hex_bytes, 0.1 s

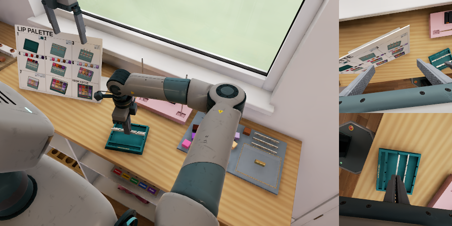R -128 751 547, 1 100 -1, 16 0 99, 3. L -369 496 820, 0 100 0, 89 0 -45, 128. Base. Camera 813, 4 76 65, 100 -6 0

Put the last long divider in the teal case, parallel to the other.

808800818800800800FFF7FF8047FD800800800000800800800
